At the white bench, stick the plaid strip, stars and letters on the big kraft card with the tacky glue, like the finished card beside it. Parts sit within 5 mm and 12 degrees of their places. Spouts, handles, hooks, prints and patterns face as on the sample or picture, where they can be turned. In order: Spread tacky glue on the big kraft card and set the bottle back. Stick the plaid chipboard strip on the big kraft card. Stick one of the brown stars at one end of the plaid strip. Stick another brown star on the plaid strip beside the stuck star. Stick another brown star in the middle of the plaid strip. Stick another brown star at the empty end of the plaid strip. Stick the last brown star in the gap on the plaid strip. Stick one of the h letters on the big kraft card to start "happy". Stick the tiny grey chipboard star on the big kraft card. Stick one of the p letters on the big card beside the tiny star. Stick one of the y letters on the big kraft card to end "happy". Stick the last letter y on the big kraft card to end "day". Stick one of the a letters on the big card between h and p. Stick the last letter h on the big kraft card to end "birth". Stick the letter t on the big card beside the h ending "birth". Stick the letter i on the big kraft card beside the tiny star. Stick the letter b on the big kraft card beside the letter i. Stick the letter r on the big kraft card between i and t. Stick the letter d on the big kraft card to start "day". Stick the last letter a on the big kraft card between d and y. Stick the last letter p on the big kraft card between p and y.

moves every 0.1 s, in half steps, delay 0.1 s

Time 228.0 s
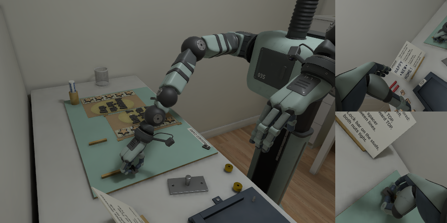C530 R477637390500600500423500437008t515524590i515553591m505537553r491536547e526550460 L552557339499600500588501548081t513510603i518411604m503411605r489410602e640513349

R505498559500478500500
R507498573500472500500
R509496587498466499500
R510498598498462499500
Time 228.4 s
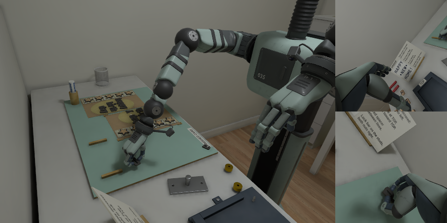C530 R477637404500600500435500424008t515524590i515553591m505537553r491536547e518543475 L552557339499600500588501548081t513510603i518411604m503411605r489410602e640513349

R511498604500460500500
R512498607500458500500
R511498604500458497500
R510498606501458498500
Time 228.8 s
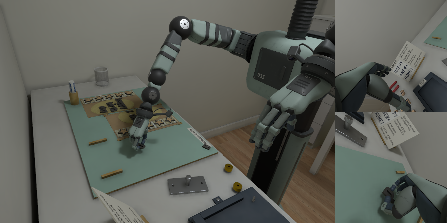C530 R480637427500600499462499408008t515524590i515553591m505537553r491536547e514538494 L552557339499600500588501548081t513510603i518411604m503411605r489410602e640513349

R510498606500458500500
R510496606500458500500e500498573
R512496607500458500500e502502567
R513498605500458500500e504502554
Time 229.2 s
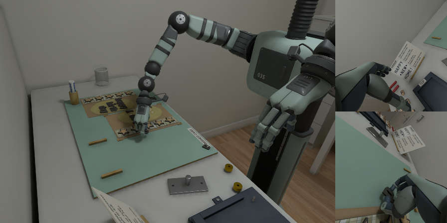C530 R482636449500600499492499400008t515524590i515553591m505537553r491536547e515536510 L552557339499600500588501548081t513510603i518411604m503411605r489410602e640513349

R511498601500460500500e506500542
R510498603500460500500
R510498603500458500500
R512498600501460498500
